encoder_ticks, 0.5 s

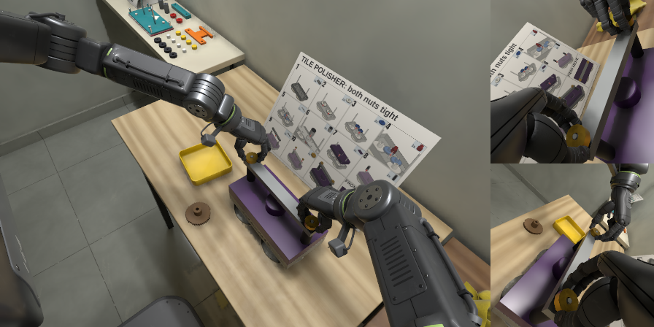R joints 56 36 -84 78 100 -47 -62, 497 -97 169, 0 0 -100, 3 100 0, 24, tips 12 20 105, 20 57 106, 5 58 105, -8 36 48, -18 35 43. L joints 42 42 -73 96 38 -43 26, 505 116 168, 1 0 -100, -81 58 -1, 22, tips 13 -21 104, 20 -56 106, 5 -56 105, -8 -36 47, -18 -35 43. Torso joints 941. Base. Camera 213 -239 724, 38 49 -79, 80 -60 0
2687,2455,1089,2933,3182,1511,1343,24,12,20,105,20,57,106,5,58,105,-8,36,48,-18,35,43,2530,2522,1217,3144,2479,1560,2341,22,13,-21,104,20,-56,106,5,-56,105,-8,-36,47,-18,-35,43,941,0,0,2048

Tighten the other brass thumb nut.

2687,2456,1090,2932,3183,1510,1340,9,11,28,103,19,52,105,5,54,104,-8,36,48,-18,35,44,2596,2531,1148,3101,2676,1629,2101,7,9,-45,96,18,-43,102,6,-47,101,-8,-36,47,-18,-34,43,941,0,0,2048
